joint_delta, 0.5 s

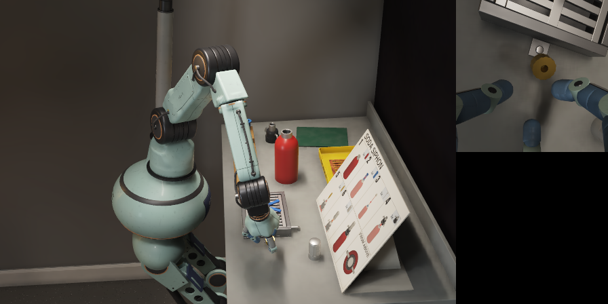R joints 61 33 110 31 53 -74, 248 -327 53, 15 35 -93, 98 -20 8, 41, tips 0 -28 147, 25 14 147, -25 14 147. Torso joints 278. Base. Camera 169 -1586 1124, -1 85 -52, 100 -1 -5

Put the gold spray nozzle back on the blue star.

R560519554664537299499t500499500i500500500m500500500 B500500500
